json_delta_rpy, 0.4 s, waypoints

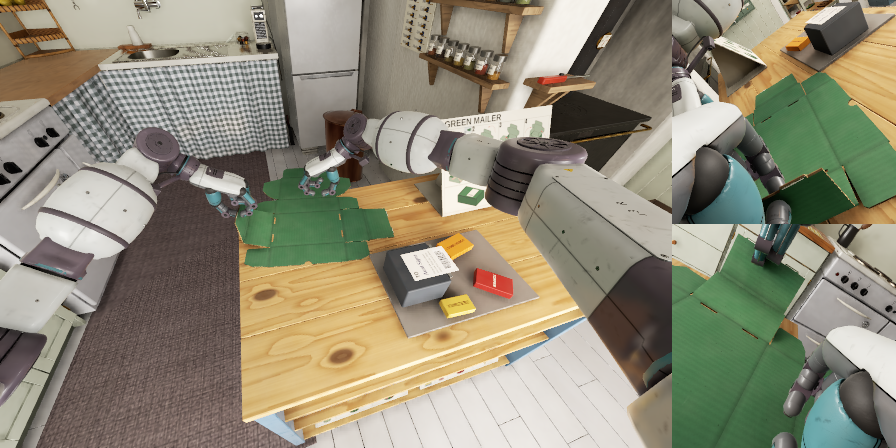R 893 -109 34, 1 11 -99, 14 98 11, 8, tips 25 38 133, 26 78 135, 9 54 93. L 792 128 79, 0 -12 -99, 6 99 -12, 0, tips 23 -47 132, 28 -65 135, 9 -55 79. Base. Head -13 45. Camera 222 -19 572, 69 -16 -71, -22 -97 0

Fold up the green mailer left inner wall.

{"right": {"position": {"x": 0.1, "y": 0.6, "z": -0.3}, "thumb": {"thumb_x": 0.0, "thumb_y": -0.5, "thumb_z": 0.6}, "index": {"index_x": -0.8, "index_y": 0.4, "index_z": -0.2}, "middle": {"middle_x": 0.0, "middle_y": 0.0, "middle_z": 0.7}}, "left": {"position": {"x": -0.9, "y": -4.3, "z": -0.5}, "rotation": {"roll": 0.0, "pitch": 0.0, "yaw": 1.3}, "thumb": {"thumb_x": 3.8, "thumb_y": -17.0, "thumb_z": -9.5}, "index": {"index_x": 3.8, "index_y": 16.2, "index_z": -11.1}, "middle": {"middle_x": 0.0, "middle_y": 0.0, "middle_z": -0.1}}, "base": {"forward": -0.1, "left": 0.1, "turn_left": 0.0}}
